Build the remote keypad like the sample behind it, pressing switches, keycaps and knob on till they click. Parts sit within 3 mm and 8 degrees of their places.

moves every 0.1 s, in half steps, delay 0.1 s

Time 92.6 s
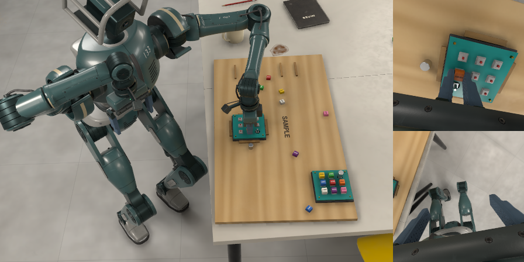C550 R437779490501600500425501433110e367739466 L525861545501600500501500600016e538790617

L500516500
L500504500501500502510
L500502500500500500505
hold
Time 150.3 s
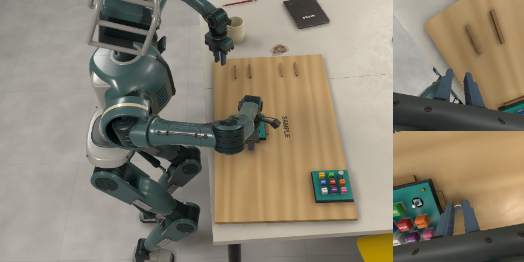C550 R527864529500600500499500400016e506774466 L501846623500600500574500433021e451785679

hold
R500478500
R502458504
R508452518
R517460534
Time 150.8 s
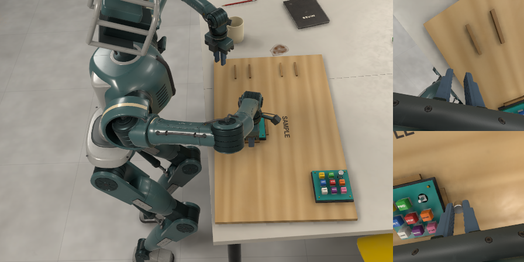C550 R527857531500600500499500400016e506771466 L501846623500600500574500433021e451785679

R528474555e513488555
R532490569e516498567
R524504557e515516555
R514512533e509518531
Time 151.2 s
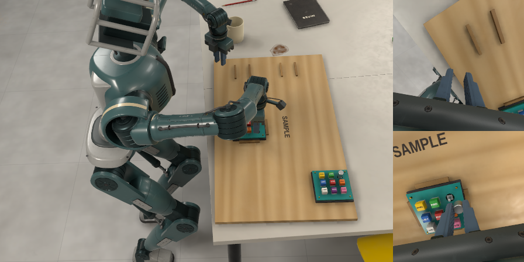C550 R533854544499600500499500400016e509771478 L501846624500600500574500433021e451785679

R508510514
hold
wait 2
R499498498
hold
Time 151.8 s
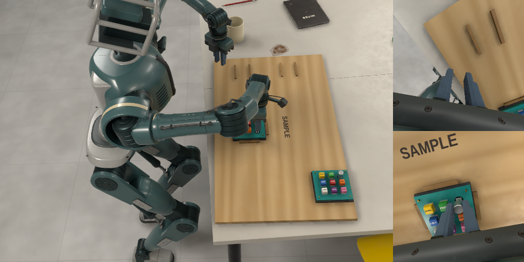C550 R534855545500600500499500400016e509772480 L501846623500600500574500433021e451785679

R499502498
R500506500
R500508500
R500508500
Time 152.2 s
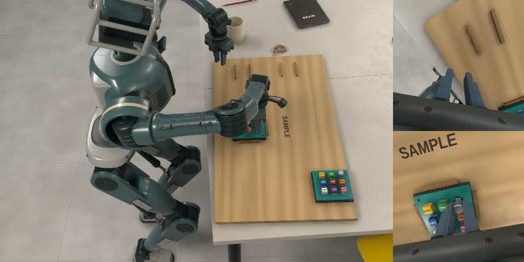C550 R534856545500600501499500400016e509773480 L501846623500600500574500433021e451785679

R500510500
R500510500
R500510500
R500508500
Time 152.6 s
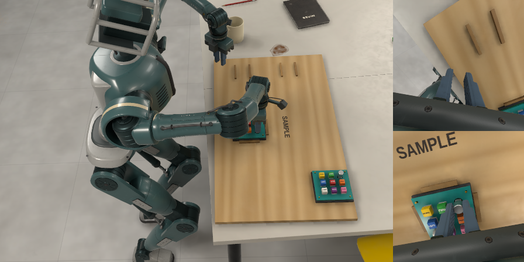C550 R534858545500600500499500400016e509774480 L501846623500600500574500433021e451785679

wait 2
R500504500
R500502500500500500510
R500500500500500500505
hold
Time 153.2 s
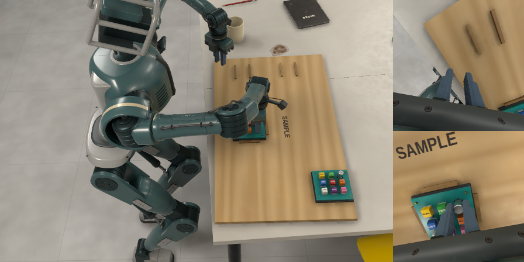C550 R534858545500600500499500400023e509774480 L501846623500600500574500433021e451785679

hold
R500498500
R500486500
R500476500
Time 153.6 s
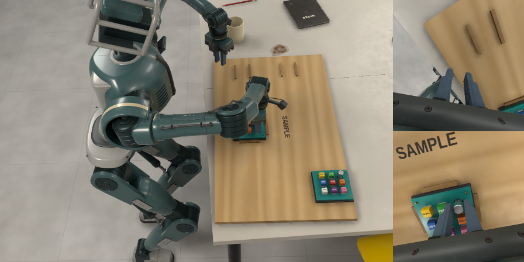C550 R534857545500600500499500400021e509773480 L501846623500600500574500433021e451785679

R500480500
hold
hold
R500500500500502500478
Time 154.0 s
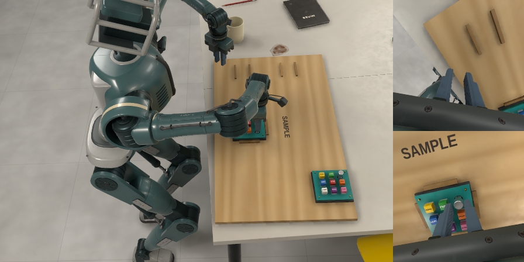C550 R534854545500600500499500400021e509772479 L501846623500600500574500433021e451785679

hold
hold
hold
hold
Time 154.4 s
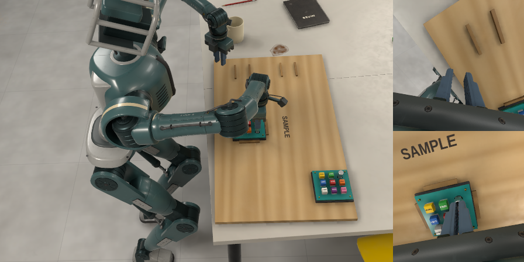C550 R534854545500600500498500400000e509772479 L501846623500600500574500433021e451785679

hold
R500502500
R500504500
R497510499499500498500
R498514501
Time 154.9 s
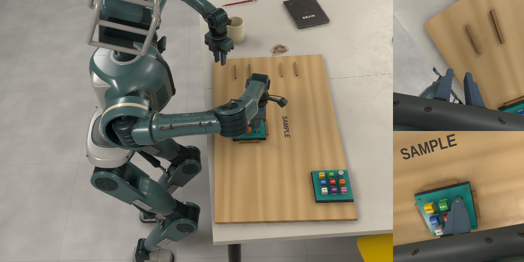C550 R534855545500600500498500400000e509772480 L501846623500600500574500433021e451785679

R500518500
R500528500
R500534500
hold
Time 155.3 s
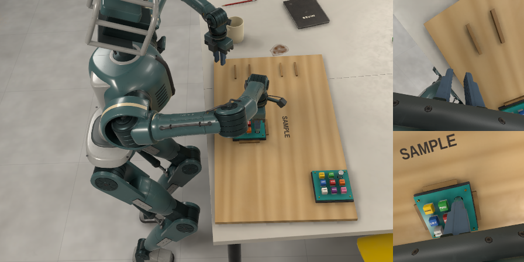C550 R533855545501600500498500400000e509772480 L501846623501600500574500433021e451785679

R500534500
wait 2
R500510500
R498488496501500502540
R490468482501500502540
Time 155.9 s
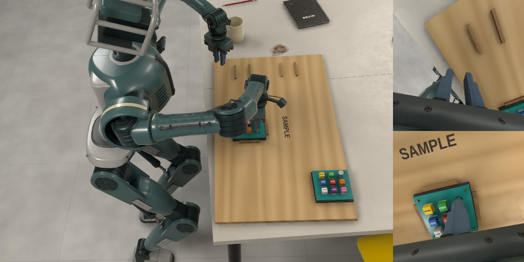C550 R533855545500600500498500400000e509772479 L501846623500600500574500433021e451785679

R483452466500500500540
R475442446500500500540e476452443
R470434435500500500540
R469434433500500500540
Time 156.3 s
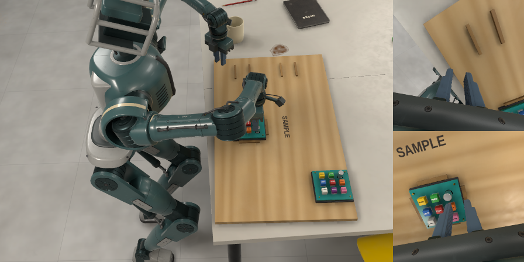C550 R529844536500600500498500400031e504763467 L501846623500600500574500433021e451785679

R472440438500500500535
R477452451
R484466468
R493484483
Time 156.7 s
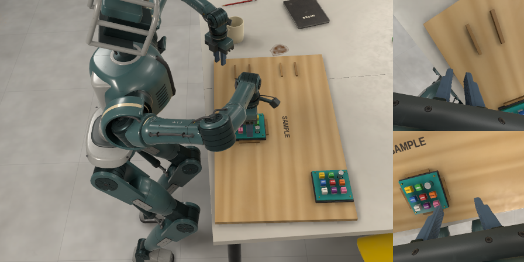C550 R524832524501600501498501400067e497758455 L501846623500600500574500433021e451785679

R498496494
hold
hold
hold
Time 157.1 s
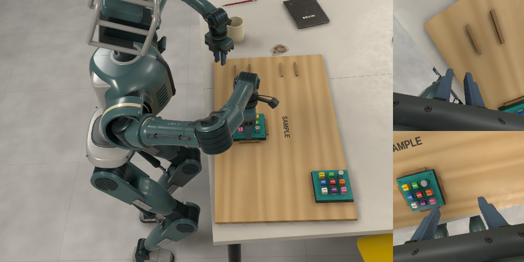C550 R523831523500600500498500400070e497757455 L501846623500600500574500433021e451785679

hold
hold
hold
hold
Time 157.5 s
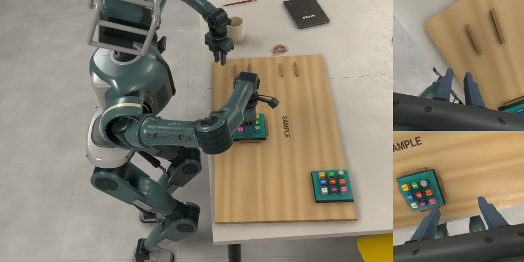C550 R523831523500600500498500400070e497757455 L501846623500600500574500433021e451785679

hold
hold
hold
hold
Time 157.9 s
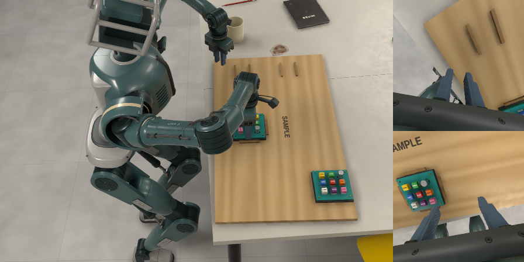C550 R523831523500600500498500400070e497757455 L501846623500600500574500433021e451785679

done
